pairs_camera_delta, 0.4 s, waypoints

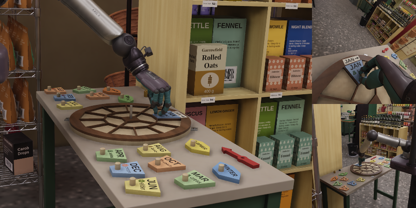R 11 21 1454, 3 95 31, 86 13 -49, 4, tips 16 35 124, 25 53 126, 6 56 125, -11 43 56, -22 42 51. Base. Camera 437, 5 -96 -26

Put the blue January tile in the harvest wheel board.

position x=-2 y=-11 z=-2 rotation rx=+0.0 ry=+0.0 rz=+0.1 grip=+32 thumb thumb_x=+0 thumb_y=-17 thumb_z=+0 index index_x=-1 index_y=+23 index_z=+0 middle middle_x=+0 middle_y=+18 middle_z=+0 ring ring_x=+1 ring_y=-3 ring_z=+3 little little_x=+0 little_y=+0 little_z=+3 | base forward=+0 left=+0 turn_left=+0.0
